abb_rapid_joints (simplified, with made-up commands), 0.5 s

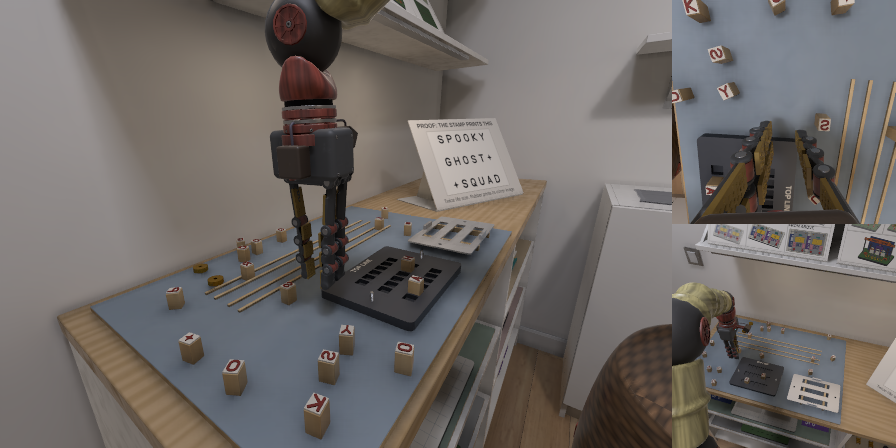R joints -44 5 24 96 -1 55 -74, 415 362 77, 0 -2 -100, 88 48 -1, 28. Torso joints 91. Camera 67 533 261, 83 -47 -31, -50 -86 -3
MoveAbsJ [-43.7,5.2,23.7,96.2,-1.1,55.4,-74.4], v10, fine, tool0;
g_MoveTo 27.5;
Set_torso [91.3];

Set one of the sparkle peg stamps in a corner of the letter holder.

MoveAbsJ [-53.5,19.5,19.7,79.8,-0.3,60.9,-70.5], v300, fine, tool0;
